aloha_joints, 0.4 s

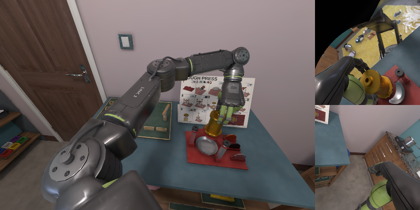R joints 61 69 -34 127 -110 95 -133, 423 -296 251, 0 0 -100, 100 0 0, 96, tips 15 -12 123, 21 106 124, 4 106 125, -13 107 122, -28 104 102. L joints 101 28 -95 55 133 -110 -109, 504 185 237, 0 0 -100, 80 60 0, 61, tips 15 -9 124, 23 -86 125, 5 -85 125, -10 -43 56, -22 -42 51. Torso joints 412. Base. Head 51 38. Camera 78 65 573, 50 61 -62, 77 -63 0
[1.762, 0.492, -1.663, 0.962, 2.319, -1.914, -1.895, 0.64, 0.015, -0.009, 0.124, 0.023, -0.086, 0.125, 0.005, -0.085, 0.125, -0.010, -0.043, 0.056, -0.022, -0.042, 0.051, 1.062, 1.199, -0.590, 2.225, -1.927, 1.663, -2.322, 1.00, 0.015, -0.012, 0.123, 0.021, 0.106, 0.124, 0.004, 0.106, 0.125, -0.013, 0.107, 0.122, -0.028, 0.104, 0.102, 0.412, 0.000, 0.000, 0.000, 0.886, 0.665]

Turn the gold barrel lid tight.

[1.762, 0.488, -1.664, 0.956, 2.320, -1.924, -1.898, 0.79, 0.015, -0.001, 0.124, 0.024, -0.092, 0.125, 0.006, -0.092, 0.125, -0.010, -0.040, 0.061, -0.021, -0.039, 0.055, 1.062, 1.200, -0.589, 2.225, -1.927, 1.662, -2.323, 1.00, 0.015, -0.012, 0.123, 0.021, 0.106, 0.124, 0.004, 0.106, 0.125, -0.013, 0.107, 0.122, -0.028, 0.104, 0.102, 0.412, 0.000, 0.000, 0.000, 0.886, 0.665]
